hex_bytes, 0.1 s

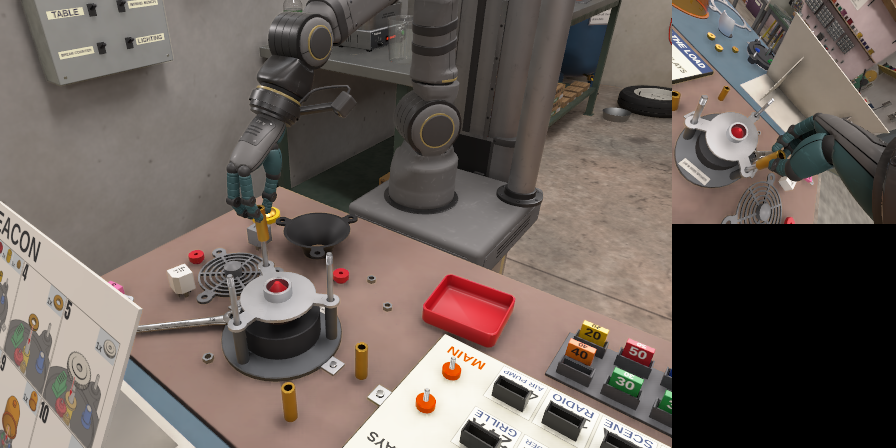R -103 312 551, 0 100 0, -64 0 -77, 7, tips 13 30 104, 20 49 105, 5 49 106. Base. Camera 470, -1 52 85, 100 2 0

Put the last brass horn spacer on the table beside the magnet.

7FF7F878C800800800FFF800800800800800800800800800800800800
